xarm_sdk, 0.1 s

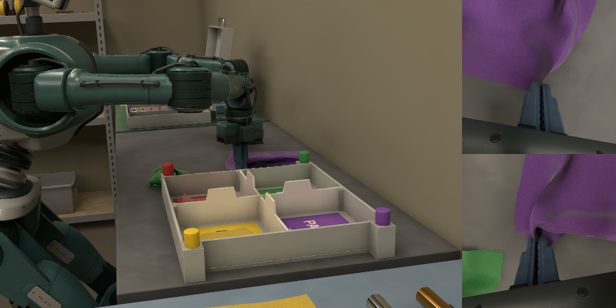R 494 -58 13, 1 1 -100, 94 35 1, 2. L 520 129 29, -1 0 -100, -99 13 1, 2. Base. Camera 232 -1376 401, 17 95 -25, 98 -19 -4
right.set_servo_cartesian([494.1, -57.6, 13.5, 179.3, -0.7, 110.4])
right.set_gripper_position(16)
left.set_servo_cartesian([519.6, 128.9, 29.4, 179.6, 0.1, -97.5])
left.set_gripper_position(16)
base.move(0.0, 0.0, 0.0)

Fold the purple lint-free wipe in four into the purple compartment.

right.set_servo_cartesian([495.6, -57.5, 28.7, 179.5, -0.7, 110.4])
right.set_gripper_position(25)
left.set_servo_cartesian([520.1, 131.4, 46.4, 179.6, 0.1, -97.5])
left.set_gripper_position(23)
